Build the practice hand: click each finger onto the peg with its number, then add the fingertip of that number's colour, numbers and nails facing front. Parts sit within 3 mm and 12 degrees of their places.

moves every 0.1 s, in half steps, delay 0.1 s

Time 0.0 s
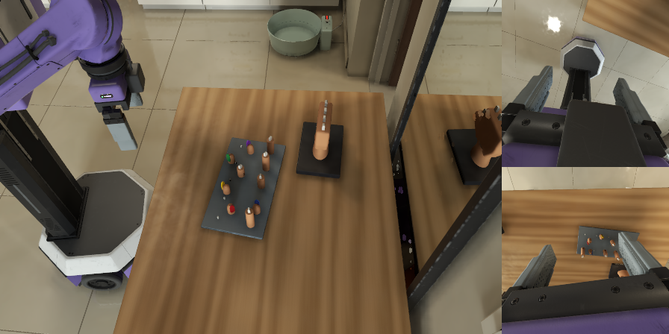C554 R438637379500600500493500600094e366612348 L422630485500600500508500400094e366576548

hold
B504500505
B513500518
R502500502 L502500502 B525501536
R511502506 B536502554
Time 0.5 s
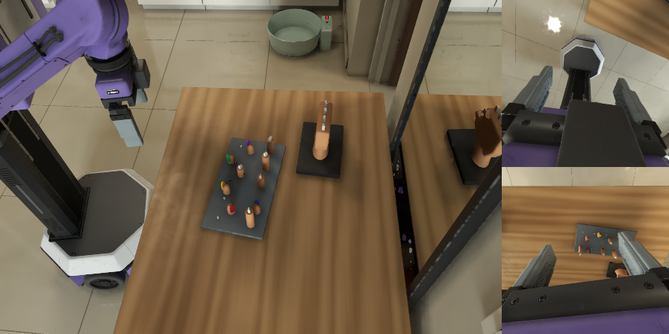C554 R445637385501600500488500599094e376612351 L424629490501600500512500401094e367576551

B545503565
L509504509 B549503569
R503500506 L501502506 B549503568
B544503563
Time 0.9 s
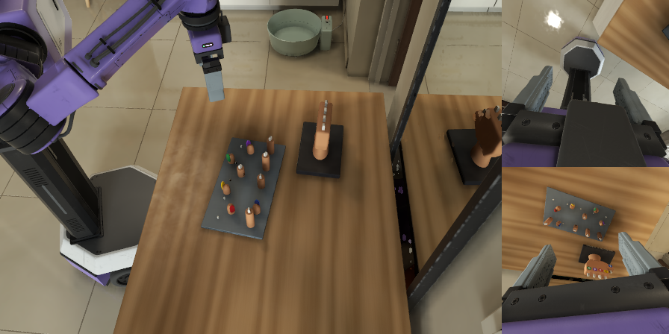C554 R480637415500600500470500595094e416612368 L439630514500600500531500405094e370576562

B537502553
B526501536
R493498495 B513501517
L495496493
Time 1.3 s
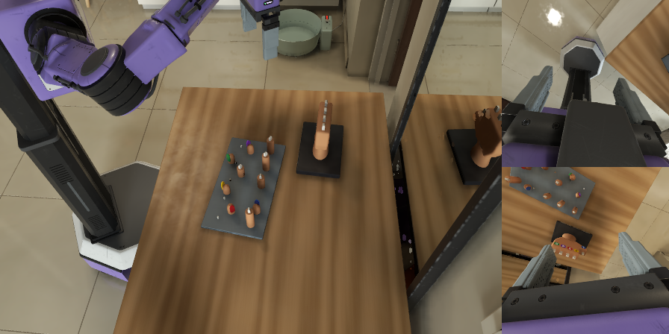C554 R497638436499600499459500591094e439612381 L445630530500600499541500409094e370576569

R490496489
hold
hold
hold
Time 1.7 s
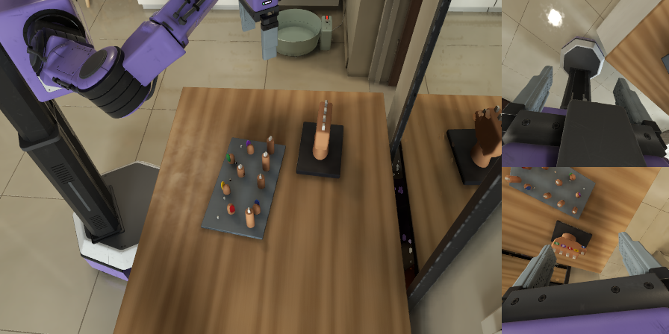C554 R495637434500600500459500591094e438612381 L443629528500600500541500409094e370576569

hold
hold
hold
hold
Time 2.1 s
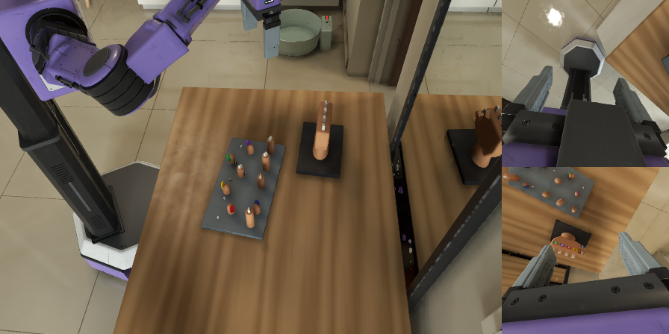C554 R495637435500600500459500591094e438612381 L444630529500600500541500409094e370576569

R500500500
L502502502
hold
hold
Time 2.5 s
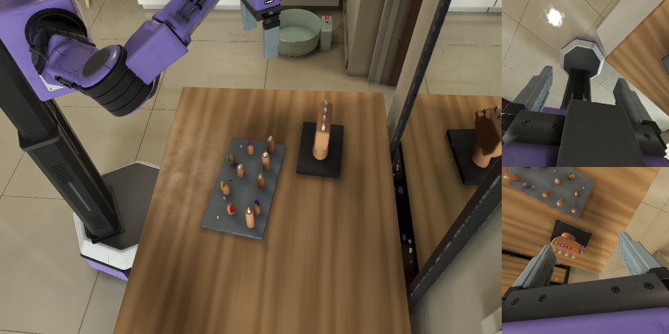C554 R495637435500600500459500591094e438612381 L444630529500600500541500409094e370576569

R494514491500486500460
R490530485500468500460
R486544478500444500460
R486550474500428500481
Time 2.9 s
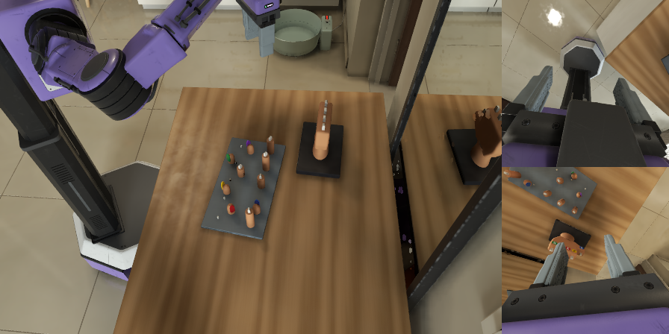C554 R494640433500600500448500585045e437614379 L444630529500600500541500409094e370576569

R485552472500416500500
R486552474500410500500 L498498500
R484550476500408500500
R484550476500408500500
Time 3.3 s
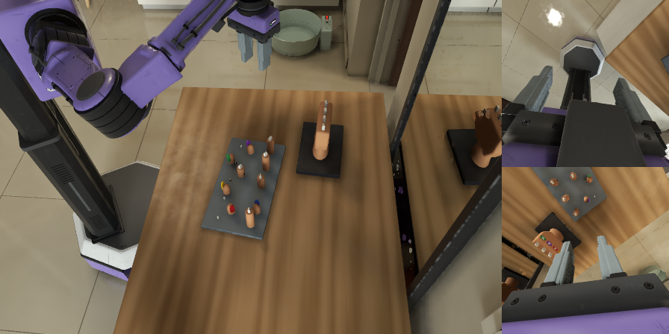C554 R492649429500600500415500553036e434620374 L444630529500600500541500409094e370576569

R484550476500408500500
R486552474500408500500 L500500500
R486552474500408500500
R486552474500410500500
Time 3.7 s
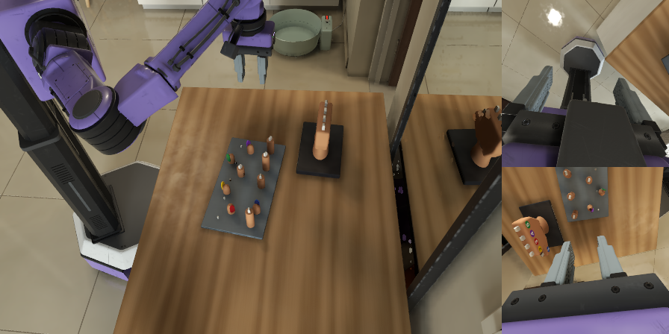C554 R490656425500600500400500507036e431626370 L444630529500600500541500409094e370576569

R484552476500410500500
R484552476498408500500
R486552476498408500500
R486552476500408500500
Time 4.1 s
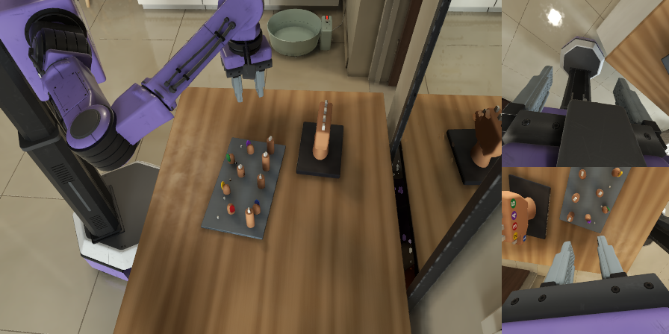C554 R488665421500600500409500459036e428634367 L444630529500600500541500409094e370576569

R486552476500408500500
R486552476500408500500
R486552476500408500500
R486552478500408500500
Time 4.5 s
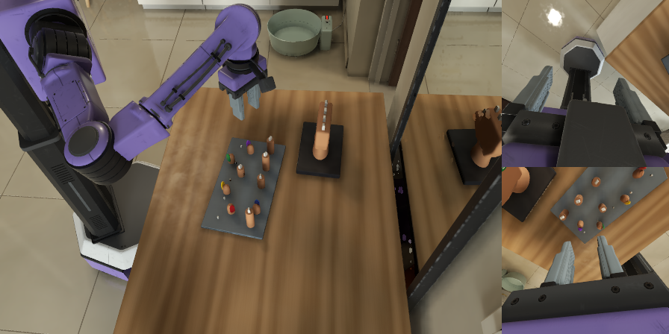C554 R485674417500600500444500417036e424641365 L444630529500600500541500409094e370576569

R486552478500408500500
R486554478500408500500
R486554478500408500500
R486554478500408500500
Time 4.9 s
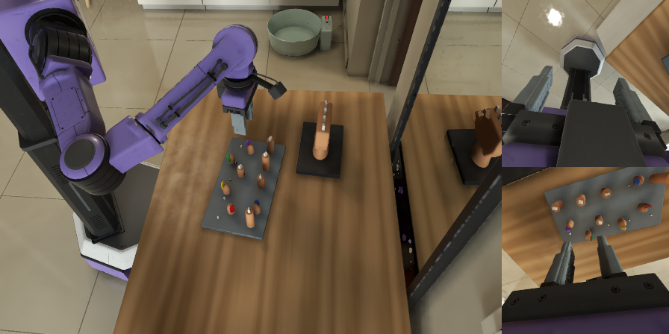C554 R484681414500600500484500401036e419647364 L444630529500600500541500409094e370576569

R488554478500408500500
R487554480500408500500
R489554480500408500500
R489554481500410500500
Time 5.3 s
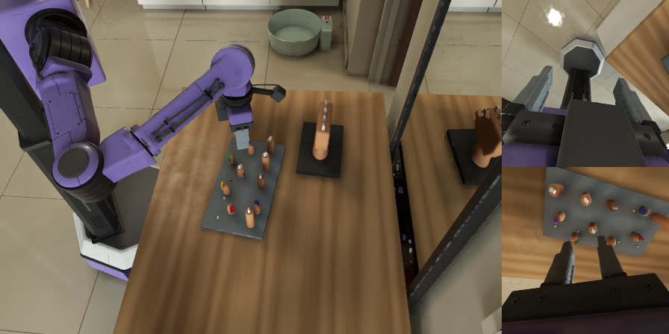C554 R482690410500600500532500405036e415650363 L444630529500600500541500409094e370576569

R489554483500410498500
R490556485500412498500
R492554487500420500500
R494550491500434500500
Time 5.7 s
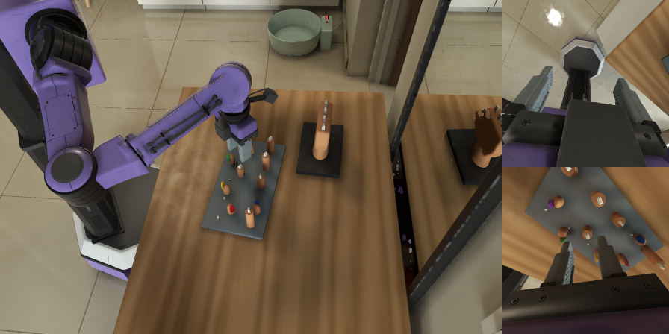C554 R480698408500600500572500430036e411652362 L444630529500600500541500409094e370576569

R497536494500458500500
R498520498500478500500
hold
hold
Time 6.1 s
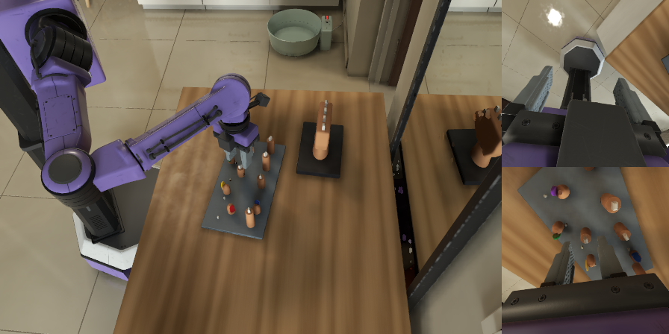C554 R480703407500600500583500445036e410652362 L444630529500600500541500409094e370576569

hold
R500512500500500500477
R500526500
R500532500
R500530500
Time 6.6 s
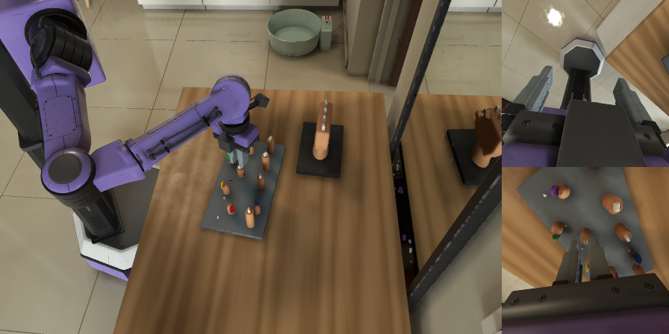C554 R480705407500600500584500445013e410652362 L444630529500600500541500409094e370576569

R500522500
R500516500
hold
hold
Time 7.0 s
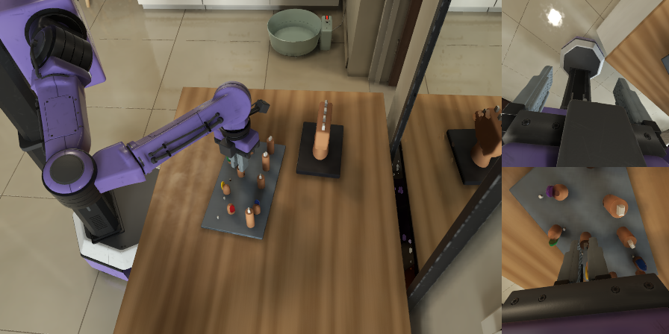C554 R480709407500600500584500445013e409653362 L444630529500600500541500409094e370576569

hold
hold
R500500500500502500487
hold
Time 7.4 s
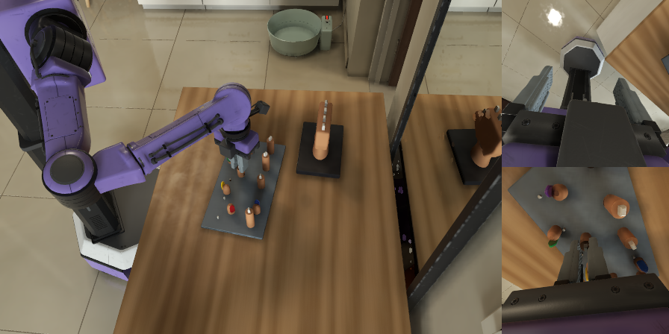C554 R480709407500600500583500445004e409653362 L444630529500600500541500409094e370576569

hold
hold
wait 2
R500488500
R502474500500502500500
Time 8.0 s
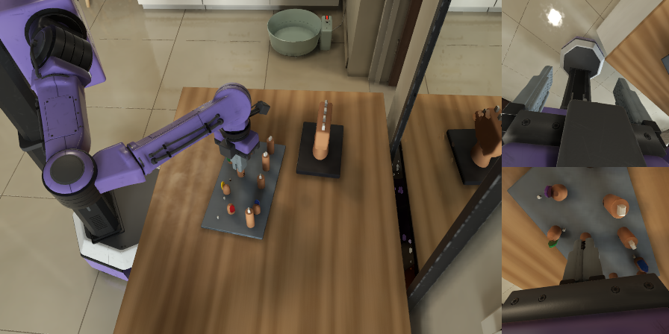C554 R480708407500600500583500444004e409653362 L444630529500600500541500409094e370576569

R507450503500514500500
R511432506500530500500
R523422515500554500500
R532420521500572500500
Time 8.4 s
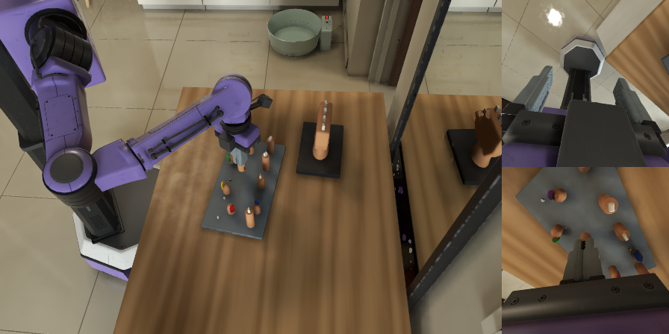C554 R481700408500600500575500434004e411651362 L444630529500600500541500409094e370576569

R543424528500584500500
R549430531500588500500
R554436534500590500500
R558438535500592500500
